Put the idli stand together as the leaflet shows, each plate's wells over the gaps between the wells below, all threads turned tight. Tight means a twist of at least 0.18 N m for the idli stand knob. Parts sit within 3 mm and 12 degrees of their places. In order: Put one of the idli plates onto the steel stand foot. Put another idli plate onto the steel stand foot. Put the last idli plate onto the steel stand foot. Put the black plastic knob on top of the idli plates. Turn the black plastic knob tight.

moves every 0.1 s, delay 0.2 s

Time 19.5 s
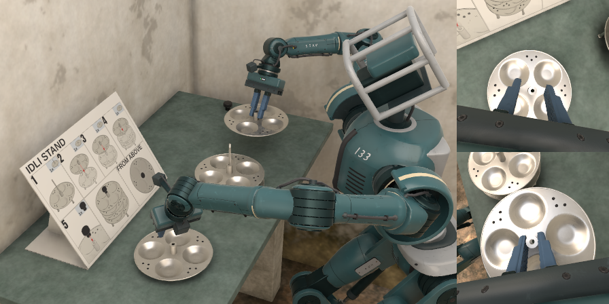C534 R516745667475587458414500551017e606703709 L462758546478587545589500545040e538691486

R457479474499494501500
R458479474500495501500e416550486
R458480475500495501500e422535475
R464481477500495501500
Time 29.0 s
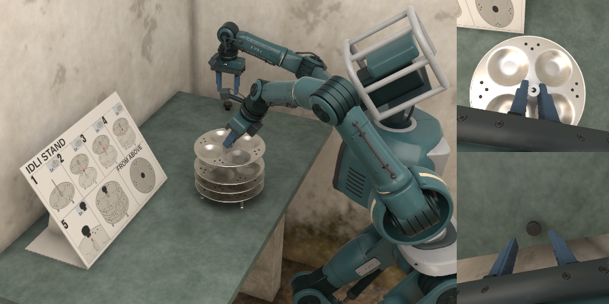C534 R496760735500600501407500537052e564726709 L497738615457587526552500585017e553661540

R500528502 L500512500e494505500
R500524501 L500506500e497503500
R500517500 Le499501500
R500508500
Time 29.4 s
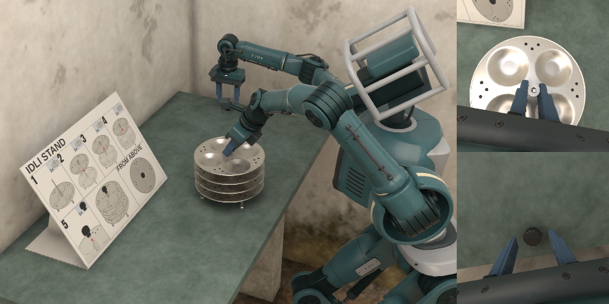C534 R496772736500600500407500537052e566727710 L497744615457586526552500585017e550664540

hold
hold
R500500500500500500460 L500502500500500500515
R500500500500500500460
R500500500500500500460 L500501500
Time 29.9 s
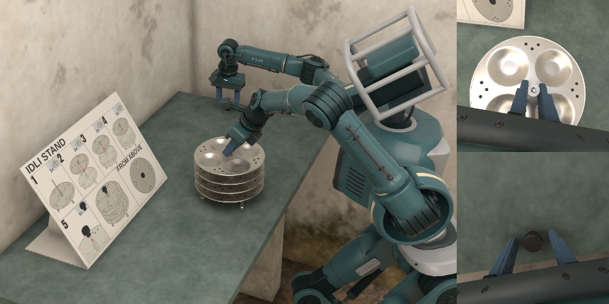C534 R496775736500600500407500537052e567727710 L497744615457586526552500585017e550664540

R500498500500498500461 L501497500
R500491500500492500500 L503487498
R500481499500484500500 L506478493
R500470496500475500500 L510472478
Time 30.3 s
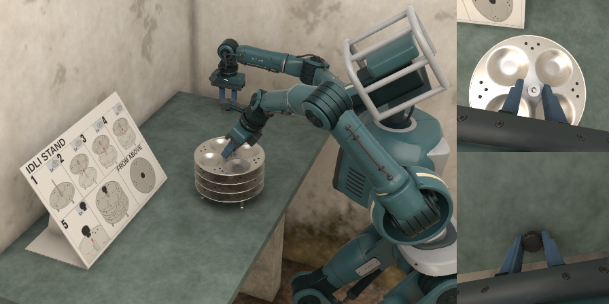C534 R496775736500600500407500537031e567727710 L497744615457586526552500585032e550664540

R500463490500467500500 L513472463
R500464476500464500500 L513482450
R501469461500463500500 L512493443
R501476449500466500500 L511498440
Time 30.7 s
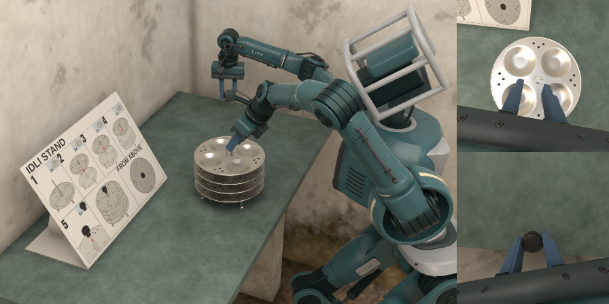C534 R496763734500600500400500502030e565726710 L501733606457586526552500585032e555658529

R501482443500469499500 L511499440
R501486440500471499500 L510499440e514507440
R500486439499472500500 L510499444e511516438
R500486438499471500500e487498496 L508500454e507520448
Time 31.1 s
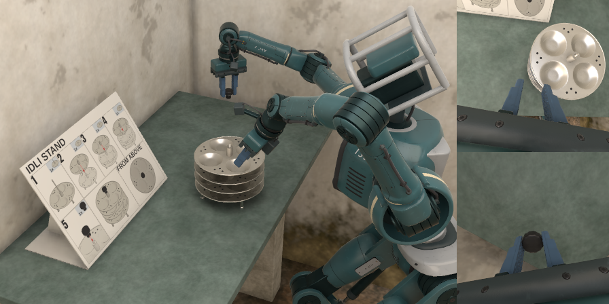C534 R497752714500600501412500452030e567724710 L506731582457586527552500585032e562655506

R500487438499471499500e485491495 L505500468e507515465
R501487439499472499500e481488494 L502501483e505508483
R500486439499472500500e477488491 L501501494e502502495
R500486439499471500500e474488488
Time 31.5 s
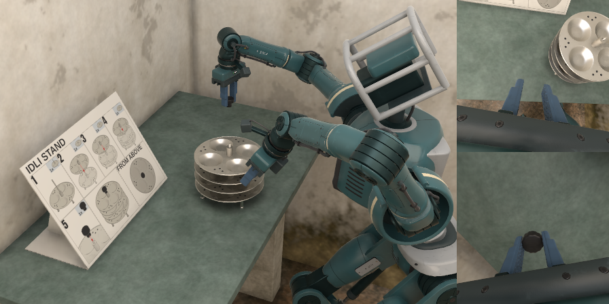C534 R497746688500600501440501420030e562723709 L510731563457586527553499585032e566661484

R500486438499471500500e470487485
R500486438499472500500e468486482
R500486439499472499500e466484478
R500485439500471499500e468475475
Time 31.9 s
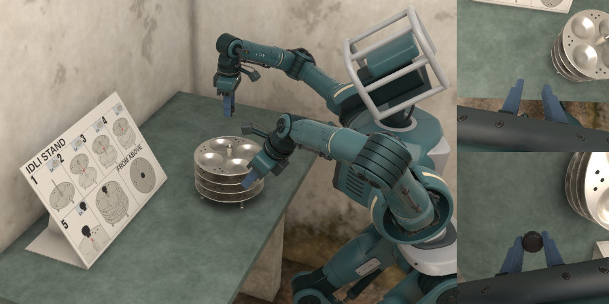C534 R498740662500600500479500402030e551717704 L511731561457587527552500585032e567662483

R500485440500471500500e473468474
R501485440499472500500e477463471
R501487444499474500500e480465469
R500489455499479500500e483476472
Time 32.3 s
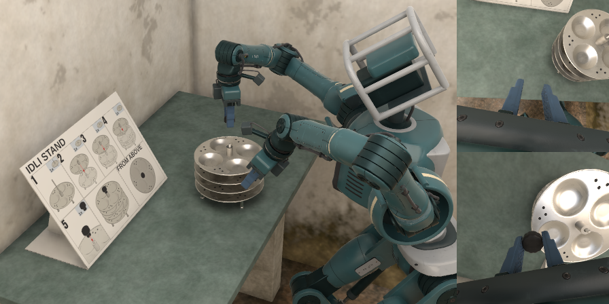C534 R498733636500600501522501402030e537707693 L510731561458587526552500585032e567662483

R500492469499485500500
R500496484499492500500
hold
R500500499
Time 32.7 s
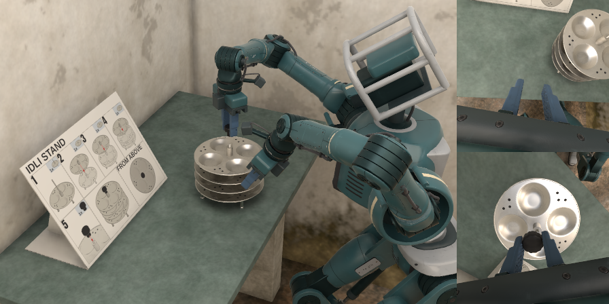C534 R498729618501600500550500413030e530696681 L511731561458587526552500585032e567662483

hold
R500501500
R499502500
R499504501
R499505500
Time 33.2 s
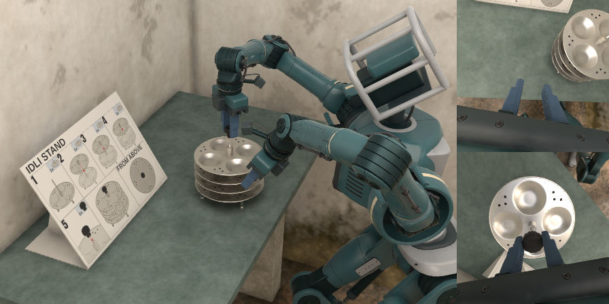C534 R498729615500600500554500416030e529696680 L510731561458587527552500585032e567662483

R500505500
R500505500
R500505501
R500504500
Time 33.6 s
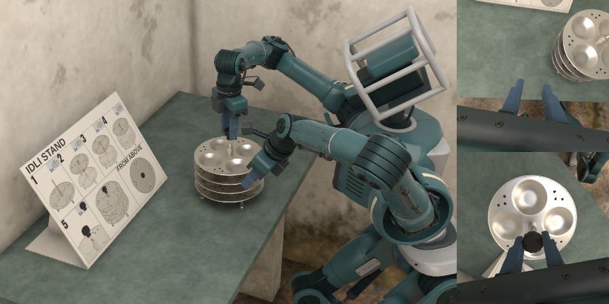C534 R498730615500600500554500416030e529697681 L510731561458587527552500585032e567662483

R500504500
R500504500
R500504500
R500504500
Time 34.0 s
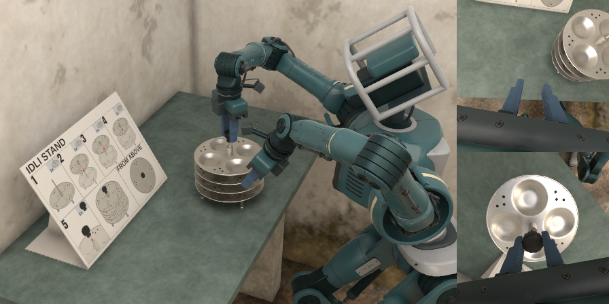C534 R498732615500600500554500416030e529698681 L510731561458587527552500585032e567662483

R500505500
R500506500
R500506500
R500505500
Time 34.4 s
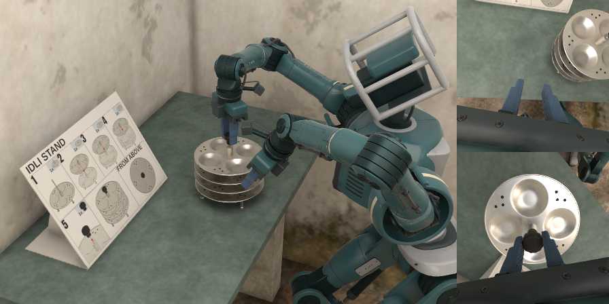C534 R498734615500600500554500416030e529699681 L510731561458587527552500585032e567662483

R500505500
R500504501500500500500
R500500500
R500500501
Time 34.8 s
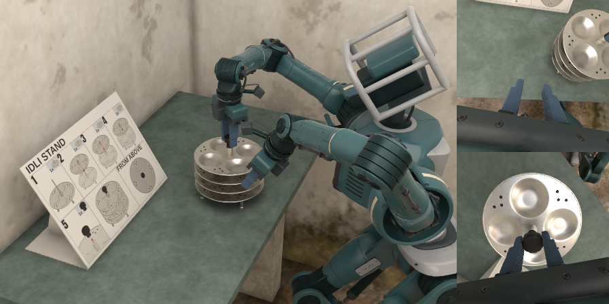C534 R498736615500600500554500416030e529700681 L511731561457587527552500585032e567662483

hold
hold
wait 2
R500501501500525500500
R499502501500550500500
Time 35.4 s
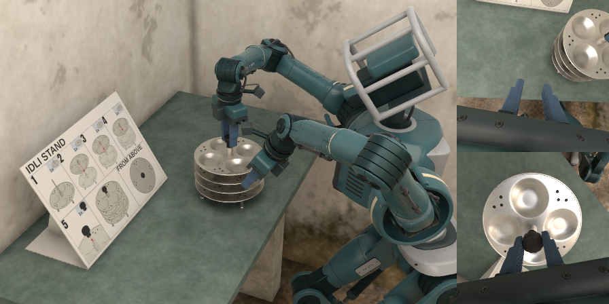C534 R498736615500600500554500416030e529700682 L511731561458587527552500585032e567662483

R499502501500560500500e504493502
R499502501500561500500
R499503501500561500500
R499502500500561500500e504492501
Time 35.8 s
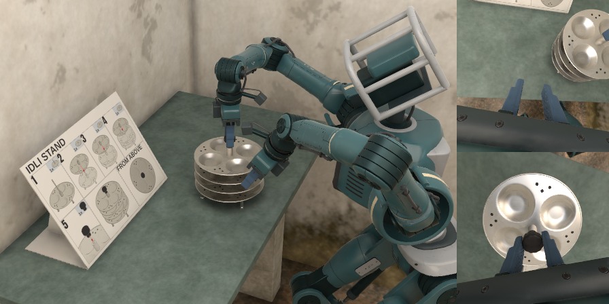C534 R498736615500600500499500400030e529698682 L511731561457587527552500585032e567662483

R499503500500562500500
R499503500500561500500
R498503500500561500500e504492500
R498503500500561500500
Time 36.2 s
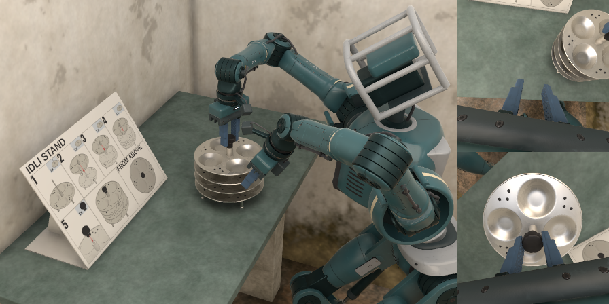C534 R498736616500600500421500438030e531695682 L511731561457587527552500585032e567662483

R498503500500562500500
R498503500500561500500e505491500
R498503501500561500500
R498503501500562500500
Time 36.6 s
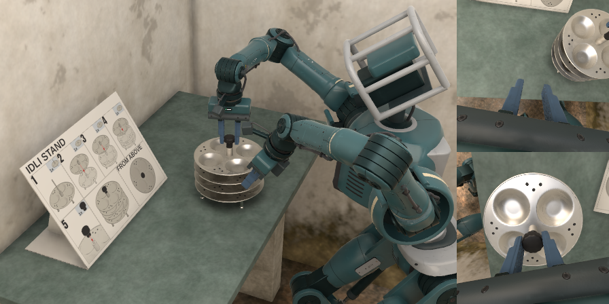C534 R498736616500600500403500523030e533691682 L511731561457587527552500585032e567662483

R498503501500562500500e505491499
R499503501500561500500
R500503501500561500500
R500503501500561500500e506489499
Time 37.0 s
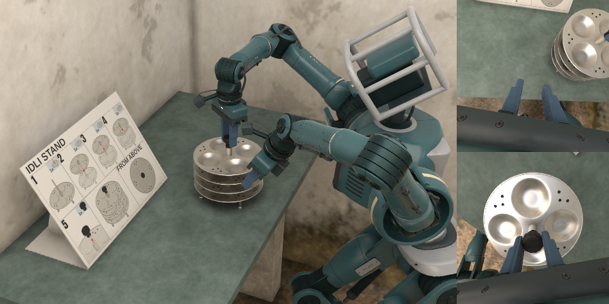C534 R498736615500600500457500590030e535687681 L511731561458587527552500585032e567662483

R500503502500562500500
R500503502500562499500
R500503501500562499500e507488497
R501503501500561499500
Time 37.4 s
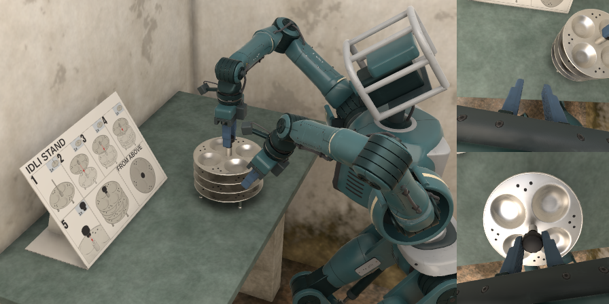C534 R498736615500600500544500590030e537683680 L511731561457586527552500585032e567662483

R501503501500561500500
R501503501500557499500
R501501501500536499500
R502499500500514500500
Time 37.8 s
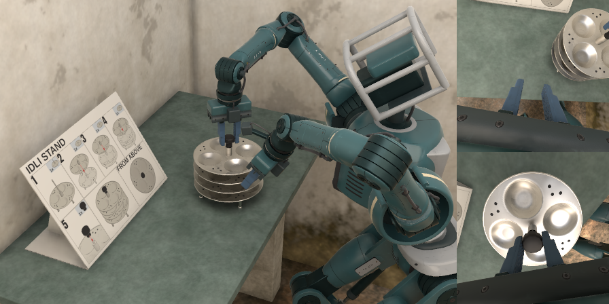C534 R498736615500600500595500533030e540678679 L511731561458587527552500585032e567662483

hold
R501499500
hold
hold
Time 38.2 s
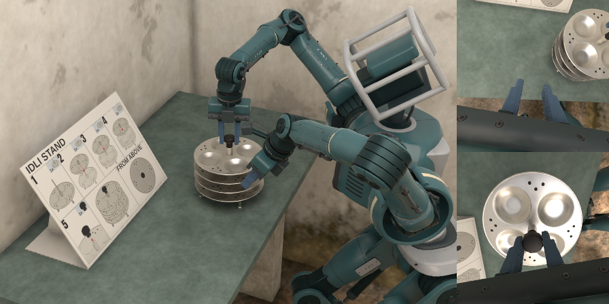C534 R498736616500600500599500489030e541676678 L510731561458587527552500585032e567662483

R500499500500500500510
R500499500500500500509
R500500500
hold
hold
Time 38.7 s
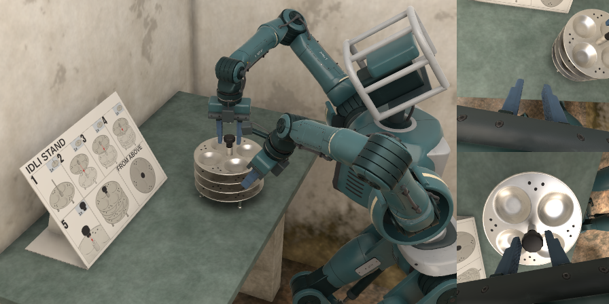C534 R498736616500600500599500489039e541676678 L511731561457587527552500585032e567662483

R500501500
R500501500500487500500
R500501500500464500500e497506502
R500500500500447500500
R500500500500441500500
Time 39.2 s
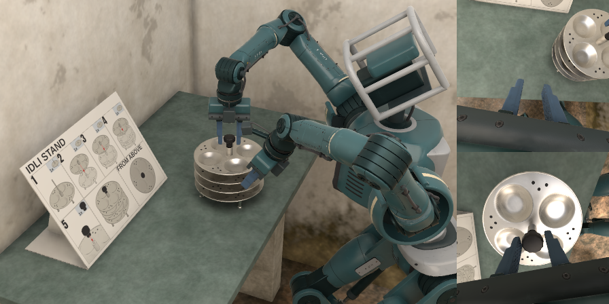C534 R498736616500600500600500504039e540677678 L511731561458587527552500585032e567662483

R500500500500441500500
R500500500500441501500e495509503
R500500500500442501500
R500500500500442500500
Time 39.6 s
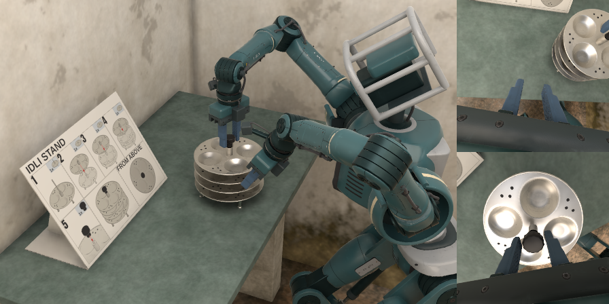C534 R498736616500600500562500578039e538682680 L510731561458587526552500585032e567662483

R499501501500441500500
R499500500500441500500e496509502
R500500500500441501500
R500500500500441501500
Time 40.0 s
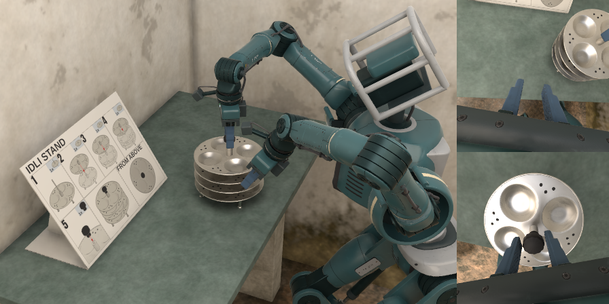C534 R498736616500600500480500598039e535686681 L510731561458587527552500585032e567662483

R500501500500441500500e496508502
R500500500500441500500
R500500500500441500500
R500500500500441500500
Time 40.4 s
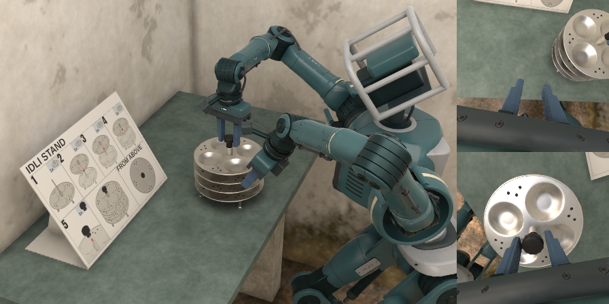C534 R498736616500600500412500547039e533690682 L510731561457587527552500585032e567662483

R500500500500441500500e497506500
R500500500500441500500
R500500500500441500500
R500500501500441500500
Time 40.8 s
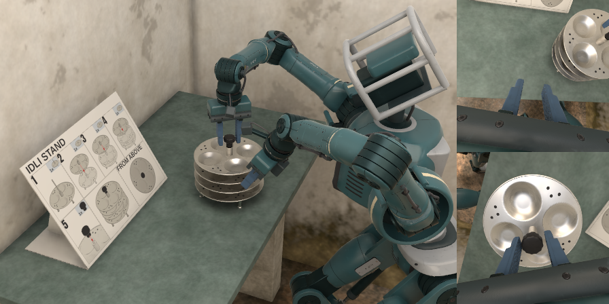C534 R498736616500600500407500463039e532694682 L510731561458587527552500585032e567662483

R500500500500441500500e498505500
R500500500500442500500
R500500500500441500500
R500501500500441500500
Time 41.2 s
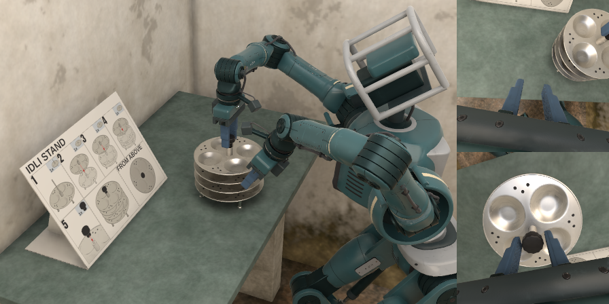C534 R498736616500600500459500409039e530697682 L510731561458587526552500585032e567662483

R500500500500454500484e498504500
R500500500500477500500
hold
hold
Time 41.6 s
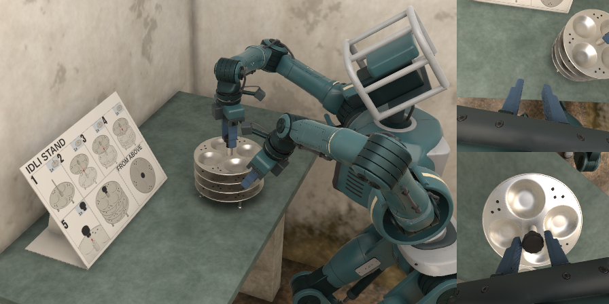C534 R498736616500600500541500409034e529700682 L510731561457587527552500585032e567662483

hold
hold
hold
R500501500500500500490
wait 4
R500502500500525500500
R500503500500550500500
R500503500500560500500e504493501
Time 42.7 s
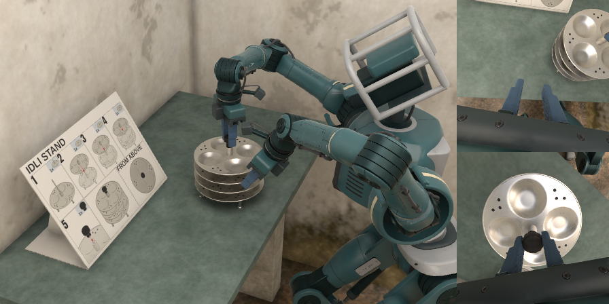C534 R498736616500600500542500409030e529700682 L511731561458587527552500585032e567662483

R500503500500561500500
R500503500500561500500
R500503499500561500500e503492500
R500503499500561499500
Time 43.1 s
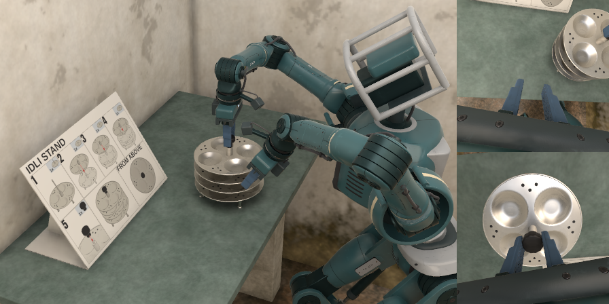C534 R498736616500600500476500403030e530697682 L511731561458587526552500585032e567662483

R500503499500561500500
R499503499500561500500e504492500
R499503499500562499500
R499503499500562500500
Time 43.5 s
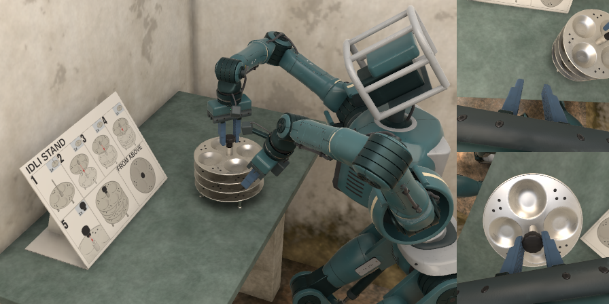C534 R498736616500600500409500458030e532694682 L511731561457587527552500585032e567662483

R499503499500561500500e505491500
R499503500499561500500
R499503500499562500500
R499503500500561499500e504490498
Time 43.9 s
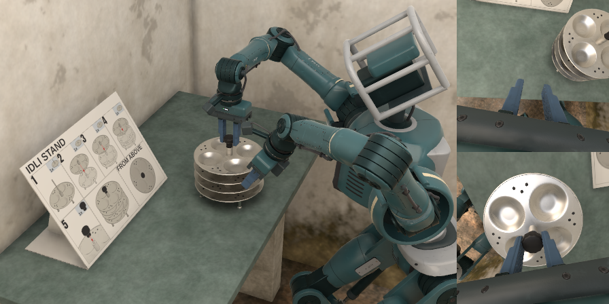C534 R498736616500600500411500545030e533690682 L511731561457587526552500585032e567662483

R498503500500561499500
R498503500499562500500
R498503500499562500500e506490498
R499503500500561500500
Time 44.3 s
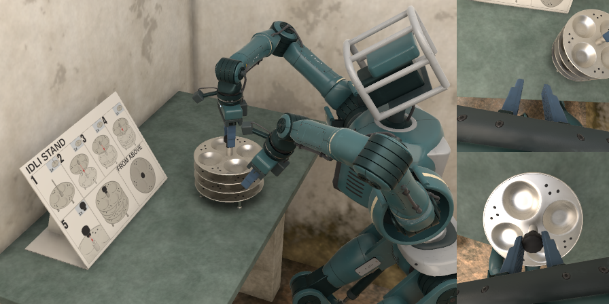C534 R498736616500600501490499600030e535686681 L511731561457586527552500585032e567662483

R499503500500562500500
R499503500500562500500
R499503500500561500500e507487496
R499503501500561500500
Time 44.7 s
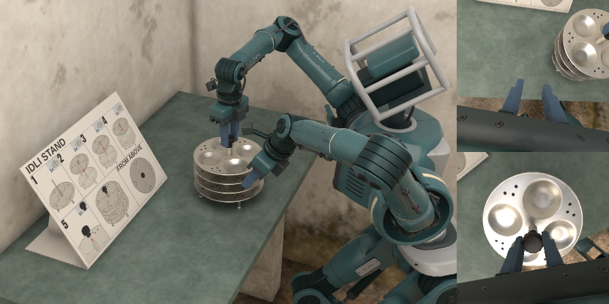C534 R498736615500600500572500569030e537682680 L511731561458587527552500585032e567662483

R500503501500557500510
R500502501500536500500
R500499500500514500500
hold
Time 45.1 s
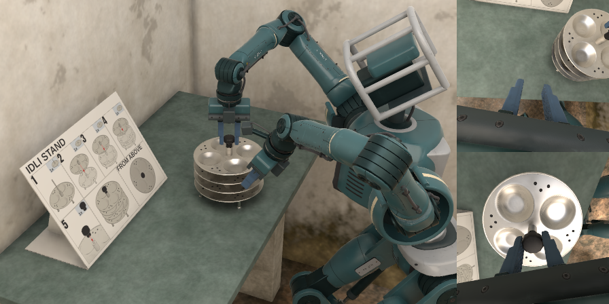C534 R498737616500600500599500489035e540676678 L511731561457587527552500585032e567662483

hold
hold
R500500500500475500500
R500500500500450500500e495509504
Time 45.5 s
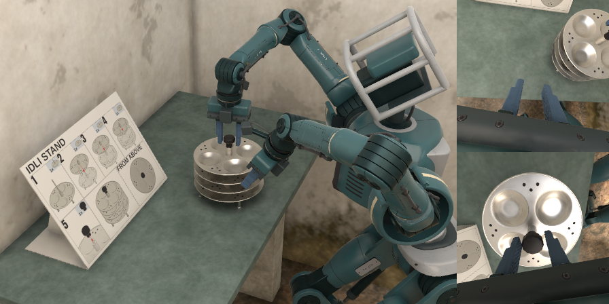C534 R498736616500600500597500477040e541676678 L511731561458587527552500585032e567662483

R499501501500440500500
R499500500500440500500
R500500500500440500500
R500500500500440500500e495510504
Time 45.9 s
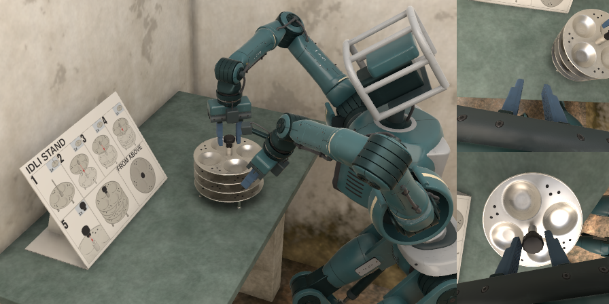C534 R498736616500600500597500523040e539679679 L510731561458587527552500585032e567662483

R500501500500439500500
R500501500500440500500
R500500500499440500500e497509503
R500500500499440501500
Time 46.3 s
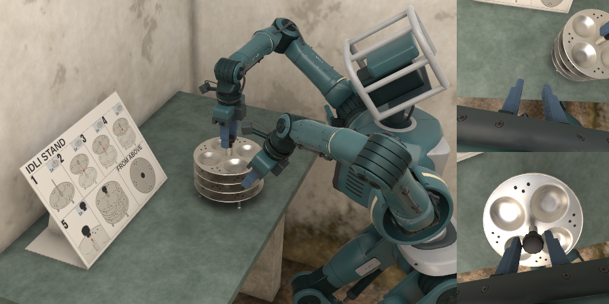C534 R498736616500600500543500590040e536684680 L510731561457587527552500585032e567662483

R500500500500440501500
R500500500500440500500
R500500500500440500500e496508501
R500500500500440500500
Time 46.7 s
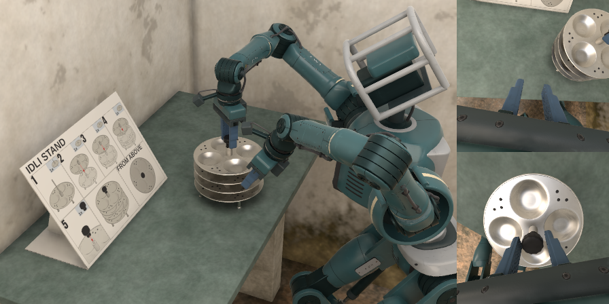C534 R498736616500600500447500585040e534689682 L511731561458587526552500585032e567662483

R501500500500439500500
R500501501500440500500e497508501
R500501501500440501500
R500500500500440500500
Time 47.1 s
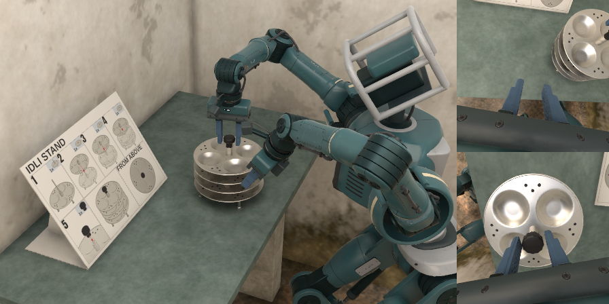C534 R498736615500600500402500522040e532693682 L511731561457587527552500585032e567662483

R500500500500440500500e496507499
R500500500500440500500
R500500500500439500500
R500500500500439500500e497507500
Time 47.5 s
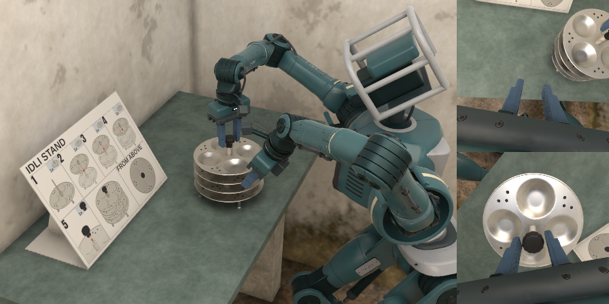C534 R498737616500600500429500430040e531696682 L510731561458587527552500585032e567662483

R500500499500440500500
R500500500500444500483
R500500500500464500500
hold
